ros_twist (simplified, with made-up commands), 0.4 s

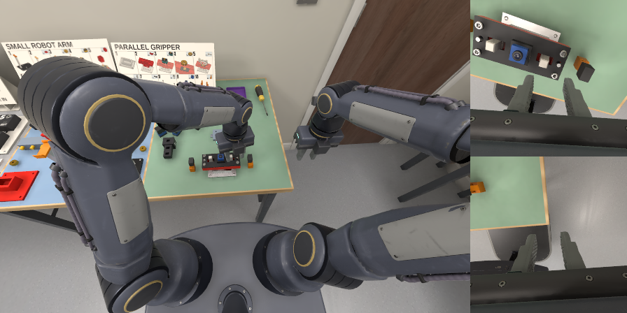R 337 -249 172, 0 0 -100, 0 -100 0, 32. L 388 -29 113, 0 0 -100, 23 -97 0, 40. Base. Head -4 58. Camera 40 -6 670, 53 -4 -85, -7 -100 0

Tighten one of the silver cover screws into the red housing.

right_twist: {linear: {x: 0.000, y: -0.001, z: 0.000}, angular: {x: 0.00, y: 0.00, z: 0.00}}
right_gripper: {position: 0.032}
left_twist: {linear: {x: -0.011, y: -0.030, z: 0.001}, angular: {x: -0.01, y: 0.01, z: 0.83}}
left_gripper: {position: 0.040}
cmd_vel: {linear: {x: 0.000, y: 0.000}, angular: {z: 0.000}}
head: {pan: 0.00, tilt: 0.00}
